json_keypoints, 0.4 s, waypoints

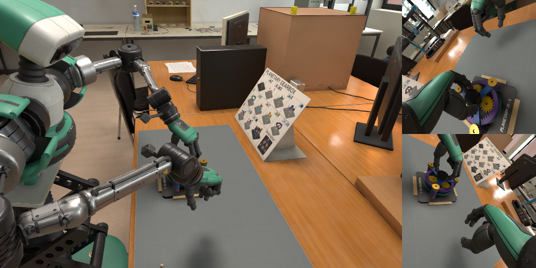R 500 -231 861, 0 1 -100, 70 71 0, 33, tips 14 23 124, 24 71 125, 7 71 125, -10 40 66, -22 39 59. L 491 1 839, -1 0 -100, -79 61 1, 36, tips 15 -19 124, 24 -71 125, 6 -70 125, -10 -43 56, -22 -42 51. Base. Camera 401 -784 1377, 16 86 -49, 98 -17 2
{"right": {"points": [500.3, -231.5, 980.9, 481.6, -249.5, 860.8, 518.9, -212.0, 861.0], "thumb": [14.4, 22.9, 123.9], "index": [23.8, 70.7, 125.2], "middle": [6.5, 70.9, 125.1], "ring": [-9.9, 39.9, 65.7], "little": [-21.5, 39.2, 59.4]}, "left": {"points": [491.5, 0.9, 958.6, 468.3, 18.0, 838.7, 512.8, -16.2, 838.4], "thumb": [15.3, -19.4, 124.5], "index": [23.9, -70.8, 125.3], "middle": [6.1, -70.2, 125.1], "ring": [-9.8, -43.1, 55.9], "little": [-21.7, -42.0, 51.1]}, "base": [0.0, 0.0, 0.000]}

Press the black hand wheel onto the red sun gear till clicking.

{"right": {"points": [499.8, -231.2, 980.5, 481.0, -249.4, 860.4, 518.7, -211.4, 860.7], "thumb": [13.9, 23.0, 124.2], "index": [23.8, 70.8, 125.1], "middle": [5.5, 69.9, 125.1], "ring": [-9.9, 40.0, 65.5], "little": [-21.3, 39.3, 59.5]}, "left": {"points": [491.7, 0.7, 952.6, 474.7, 13.0, 832.8, 506.8, -11.6, 832.5], "thumb": [16.7, -37.1, 120.5], "index": [23.0, -62.2, 123.2], "middle": [6.1, -62.3, 122.7], "ring": [-9.9, -43.3, 55.7], "little": [-21.1, -41.2, 51.2]}, "base": [0.2, 0.2, 0.001]}
